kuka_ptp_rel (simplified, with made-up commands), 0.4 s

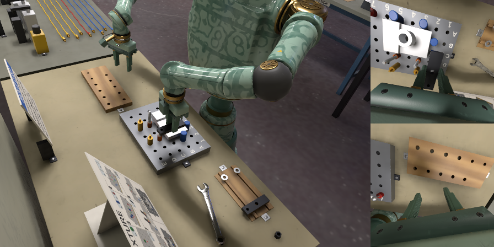R joints 17 67 -36 128 95 -109 -112, 305 -323 998, 1 0 -100, 26 -97 1, 56. L joints 88 23 -112 105 -123 82 -129, 380 76 1000, -2 1 -100, 18 98 1, 27. Torso joints 472. Base. Camera 871 563 1681, -54 -47 -69, -72 68 10

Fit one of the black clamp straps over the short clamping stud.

R: PTP_REL {A1 0.07, A2 -0.06, A3 -0.05, A4 0.01, A5 0.03, A6 -0.11, A7 0.10}
L: PTP_REL {A1 -3.04, A2 -8.61, A3 0.27, A4 -9.89, A5 0.59, A6 -0.78, A7 -0.23}
L: GRIP(15.5)
